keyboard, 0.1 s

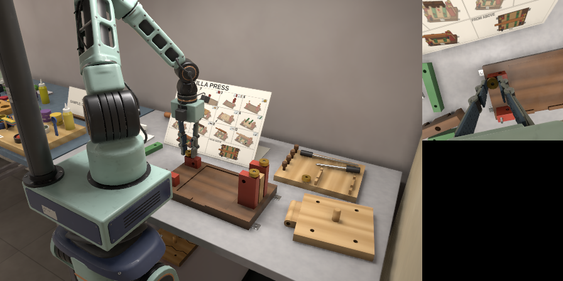R -77 562 1031, 0 100 0, 87 0 -48, 28. Base. Camera 1500, 0 45 89, 100 0 0

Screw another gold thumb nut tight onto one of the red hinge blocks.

> q1 x9
